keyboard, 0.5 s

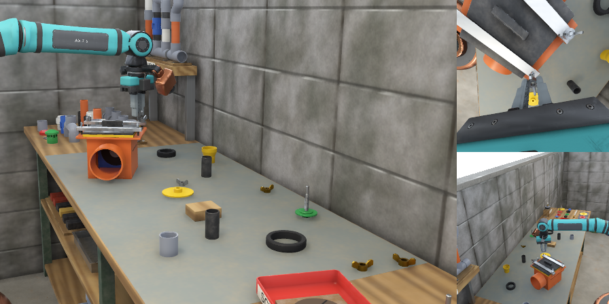R -293 322 1837, 0 100 0, 60 0 80, 17. Camera 547, 1 24 97, 100 -2 0

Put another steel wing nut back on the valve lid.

> a1 f26 w1 x17
